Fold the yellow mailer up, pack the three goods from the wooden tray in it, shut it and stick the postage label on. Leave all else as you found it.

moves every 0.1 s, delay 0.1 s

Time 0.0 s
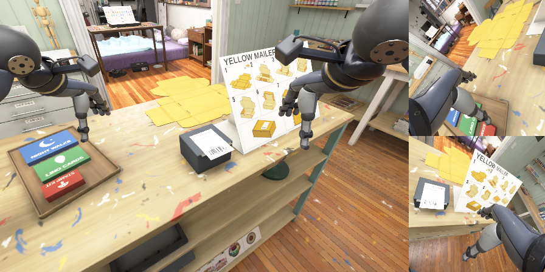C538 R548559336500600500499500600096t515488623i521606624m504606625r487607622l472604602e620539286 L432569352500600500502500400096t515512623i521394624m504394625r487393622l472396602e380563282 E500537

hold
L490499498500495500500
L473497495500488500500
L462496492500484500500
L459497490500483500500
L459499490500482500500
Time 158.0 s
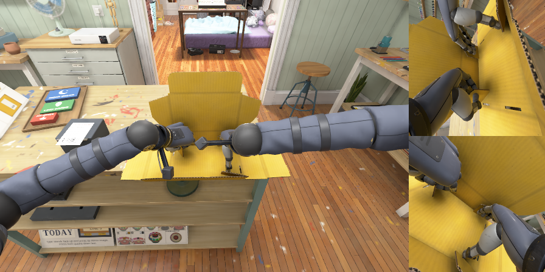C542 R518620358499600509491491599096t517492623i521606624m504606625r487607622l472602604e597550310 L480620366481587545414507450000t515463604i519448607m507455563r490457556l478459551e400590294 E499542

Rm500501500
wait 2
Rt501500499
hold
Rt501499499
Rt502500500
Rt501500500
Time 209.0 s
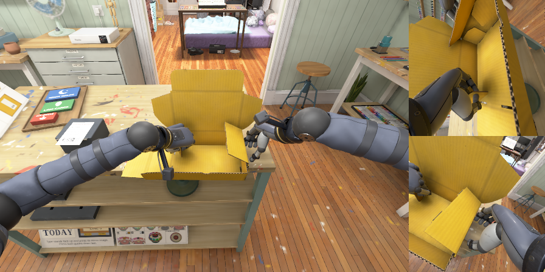C542 R537612356468595496494502600050t515515625i522581626m504578625r487579622l473581609e622564289 L480621365481587545413506450000t515464605i519450607m507454561r490457556l478459551e400591294 E499542

R506504488498506501500i498500500 L499517501t504486494i502511493
R500502484498507500500i498499500 Lt504487494
R497502480498509500500 Li502510494
R496502477498511500500 Lt504487495
R497502476498512500500e502498498 Lt504488495
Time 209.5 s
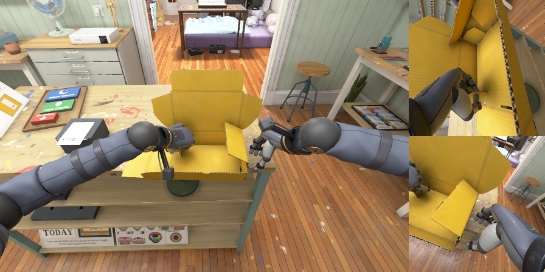C542 R539613347465594497506505600052t515513625i521580626m504580625r487581622l473583609e626564285 L480621365481588544413506450000t515464605i520450607m507454560r490457556l478459551e400591294 E499542

R497501479498511500500
R496500486499511500500
R495501492498512500500
R495501497498515500500 Li502509494
R495501500498517499500
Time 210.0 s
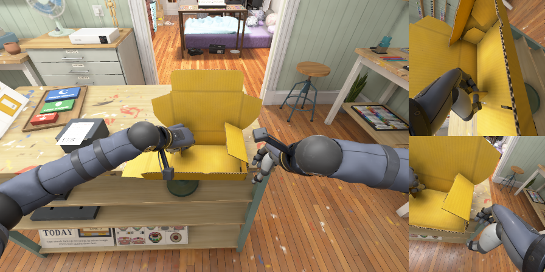C542 R538613337465594503528507596052t515513625i521580626m504580625r487581622l473583609e625565286 L480621366481588544413506450000t515464605i520450607m507454560r490457556l478459551e400591294 E499542

R494501501498517499500
R493501502498518499500
R493501503498518499500
R494501505498516498500e479499521
R495501508498512498500
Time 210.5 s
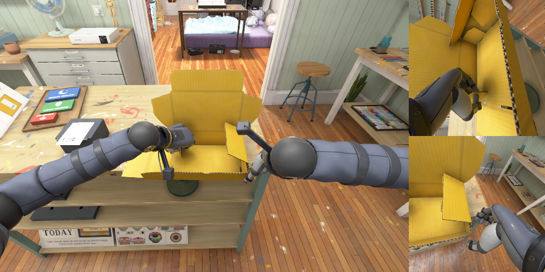C542 R535612336468594512557509581052t515513625i521580626m504580625r487581622l473583609e615567297 L480621365481588544413506450000t514464605i520450607m507454560r490457556l478459551e400591294 E499542

R496501511499507498500
R498501514499501498500
R498501515500497497500
R497500514501492496500
R496500512501488495500
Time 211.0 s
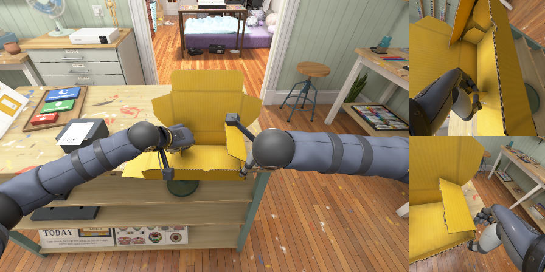C542 R533612341473595513565508575053t515512625i521580626m504580625r487581622l473583609e608566303 L480621365481588544413506450000t514464605i520450607m507454560r490457556l478459551e400591294 E499542

R496500510502486494500
R496500508502484494500t501502500
R495500506502483494500t502502500
R495500505502485495500
hold
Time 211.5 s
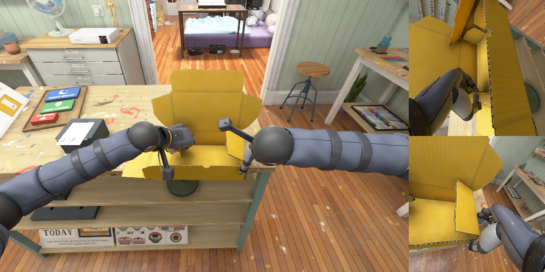C542 R532612345481598510543499590053t515512625i520580626m504580625r487581622l473583609e609564302 L480621366481588544413506450000t514464605i520450607m507454560r490457556l478459551e400591294 E499542

R496500503501497500500
hold
Rt500503499i502499499 L497516500
R496501503i503499499
hold
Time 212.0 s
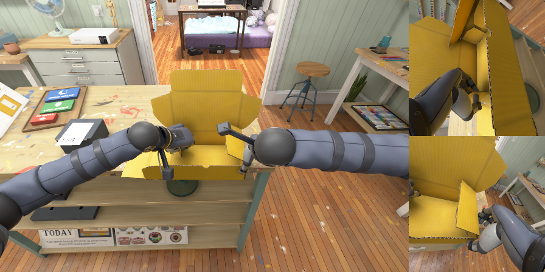C542 R531612345482598510537497593053t516513624i519581625m504580625r487581622l473583609e610564302 L480621365480588544413506450000t514464605i519450607m507454560r490457556l478459551e400591294 E499542

Rt499503500
R496498502504499497500i504498500e496495504
R495496501510500492500i504498501
R494496500513500488500i504498501
R494496500513499487500
R493496500511497486500i503497500
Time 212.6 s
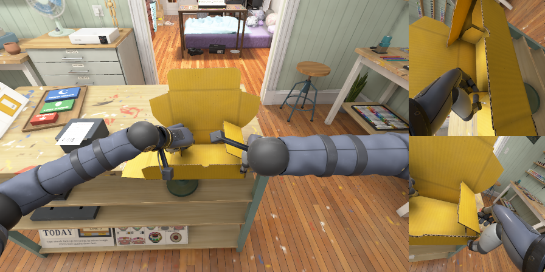C542 R531610345493597522537482591052t515514624i521582625m504580625r487581622l473583609e606563305 L480621365481588544413506450000t514464605i520450607m507454560r490457556l478459551e400591294 E499542

R491496500509495484500
R489497501507492484500t500501501i502496500
R488497501505489484500e483489510
R488497501503487486500e488486507 L499516500
R488498502502485488500t501504500e494487504
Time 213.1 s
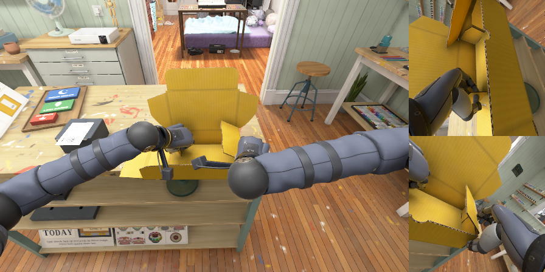C542 R530610344516592536520461590054t515511625i521580626m504580625r487581622l473583609e596561311 L480622365480588544414506450000t514465606i520451607m507454560r490457556l478459551e400591293 E499542

R489499502501483489500i503499499e498490501
R488500502499482489500t501506499i503500499e500488499
R488502501498483489500t500501500i504505500e500488499 Le499505498
R488502501497483490500t500499500i504508501e499488499
R489500502498488493500t500497500i504511501e501491500
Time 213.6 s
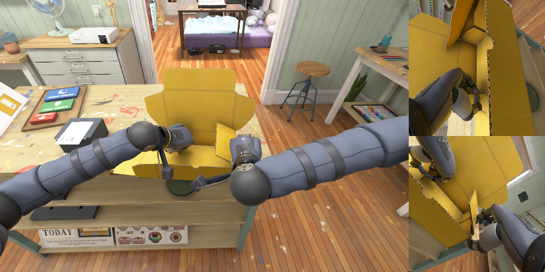C542 R527608344526587542487460591045t515516624i520571624m504580625r487581622l473583609e595554311 L479622366480588543414505450000t515466608i520452606m507454560r490457556l478459551e400590294 E499542

R492502501499494497500i504513501e499496501
R498502501499498499500t500499500i502509501e499498500 Lt503488494i502507495
Ri498501500e502500499
Ri497497500
Ri497496500
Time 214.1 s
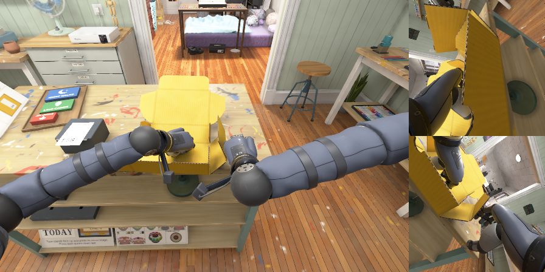C542 R525609344527586543474463589054t515513625i524584626m504580625r487581622l473583609e595552310 L480625365480588543413505450000t516461605i520452606m507455562r490457556l478459551e400591292 E499542

hold
Li502507495
R500500499 Lt502495498i501502498m500499498r499499498l500499498
R500499498 Lt501500499i500499500m500499499l500499499
R500499498 Li500499500m500500502r500500501l500500501
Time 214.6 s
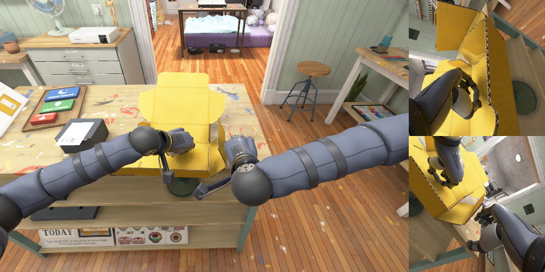C542 R525609344526586543474463589052t515513625i521581626m504580625r487581622l473583609e596552310 L480625365480588543413505450000t516461605i520451606m507455562r490457556l478458550e400591292 E499542

Lm500501505r500501504l501501503
Lm500501505r500502504l501502504
Lm500501504r500501503
L500498499r500501502
R502494500496497505500 L500487500t501498500l500500501
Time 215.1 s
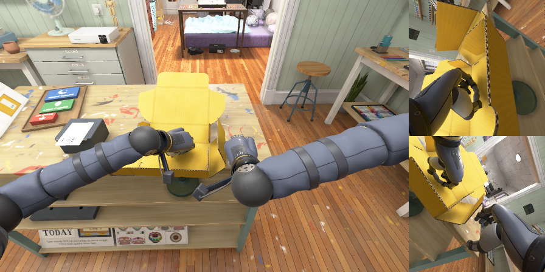C542 R525609343526586543474463589052t515513625i521581626m504580625r487581622l473583609e595552310 L480625365480588543413505450000t517462605i520450606m507456566r490458559l478460553e400591292 E499542

R505486500492493510500t500498500i500502500m500502500r500502500l500502500 L499473500
R507482500490492513500 L498464500499501500500
R507482500490492514500 L495463501498503500500m500500501
R505482500490491514500 L486467504494507499500i500501500
R504482501490490513500t500497500i500502500m500503500r500502500l500502500e528492471 L476472507491510497500
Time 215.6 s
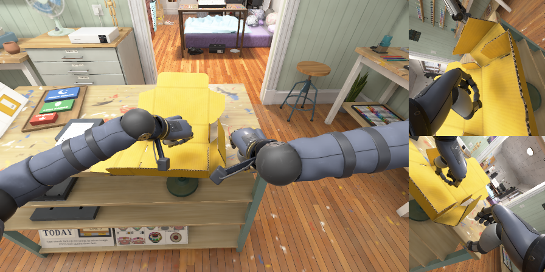C542 R526603343507594532470471591056t515512625i521582626m504582625r487583622l473585609e610549301 L479611365481589542413504452000t517462606i520450607m507456567r490459560l478460554e399585295 E499542

R502482503490490511500 L470477508489512497500
R500481505491488509500t500497500i500503500m500503500r500503500l500503500 L469481508488513497500
R496482508492486505500t500498500m500502500r500503500 L470484509488514496500
R492483510494484501500t500497500i500503500m500503500r500504500l500502500 L471485510488514496500t501498499
R487486511496483497500 L471487511487513498500i500502500
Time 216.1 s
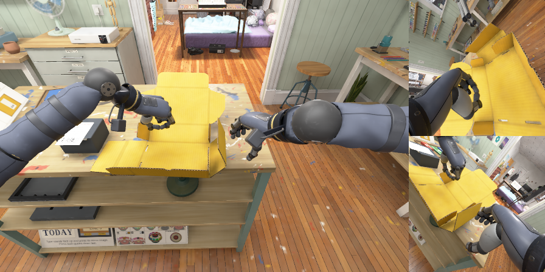C542 R526593345486598514455481587062t515508625i521585626m504585625r487586622l473589609e620545290 L465599368494596527404502472000t517462606i520450607m507456568r490459560l478460554e394576294 E499542

R485488512497483494500t500497500i500503500m500503500r500503500l500502499 L472489512486512499500
R483490513498483493500e480486517 L475491514486512501500
R479491513499483493500t500496500i500504500m500503500r500503500l500504499e476486519 L478493515487511501500
R471494512500483493500t500497500 L486495509491507501500
R462496512500483494500t500496500i500503500m500503500r500503500l499506498 Li501501499
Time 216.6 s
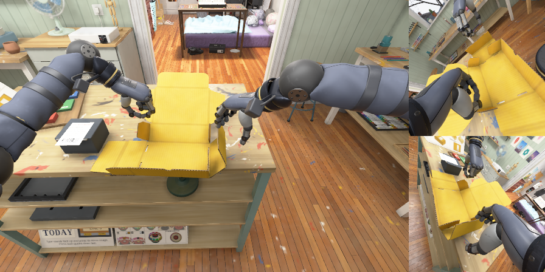C542 R518587351493600505429491570070t515505625i521589626m504589625r487590622l473588609e611538297 L451594374500600503400501494000t517462606i519450607m507456568r490459560l478460554e404568303 E499542

R454498511501483495500i500502500 L498500500
R450499511502483496500m500502500 L499501500500500501500
R452502511501484496500e453503524
R458505510501485497500t500497500i500503500m500503500r500503500l500502499e457504519
R468513507501489498500l500502499
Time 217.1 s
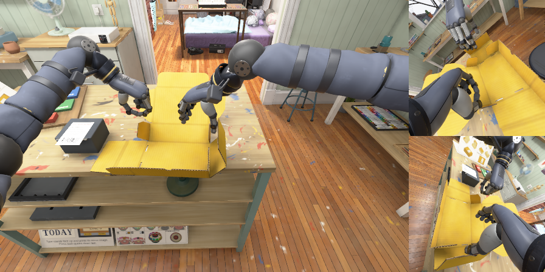C542 R494586357501600505410498544077t515501625i521592626m504593625r487593622l472594607e588538311 L449593374500600500400500497000t517462606i520450607m507456568r490459560l478460554e406566304 E499542

R478523504501493499500
R486535502501495500500
R491546501501496500500t500499500i500502500m500502500r500502500l499504499
R495552501e495524504 L500500500
R497552500500499501500e496523503
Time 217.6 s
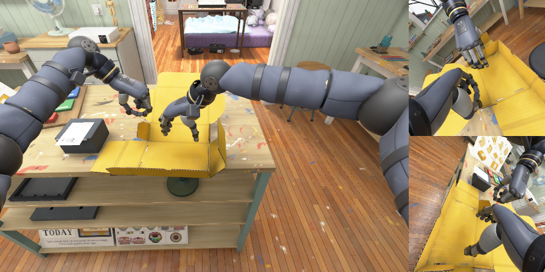C542 R482601359503600506405500530083t515498625i521596626m504595625r487596622l473595607e576547317 L449594374499600500400499497000t517462606i520450607m507456568r490459560l478460554e406566304 E499542

R499544500
R501536500
R501527500
R500520499
R500511500
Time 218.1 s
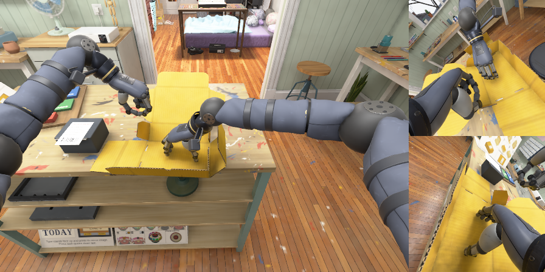C542 R482623359502600506404500529085t515497625i521597626m504597625r487597622l472598606e575558318 L449593374499600500400499497000t517462606i520450607m507456568r490459560l478460554e406566304 E499542

R501509499
hold
Rm501501500
Ri500500499m501502500
Rt502501500
